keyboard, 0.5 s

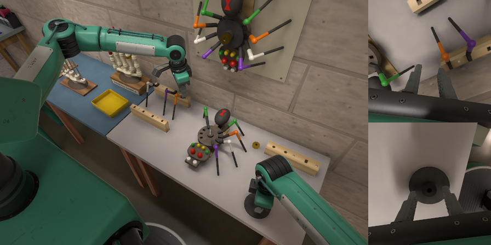R 187 758 281, 0 100 0, -34 0 -94, 48. L -60 648 716, 3 100 2, -30 -1 95, 30. Base. Camera 801, -6 76 64, 100 8 0

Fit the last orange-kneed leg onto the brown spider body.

L> a18 f32 w30 q33
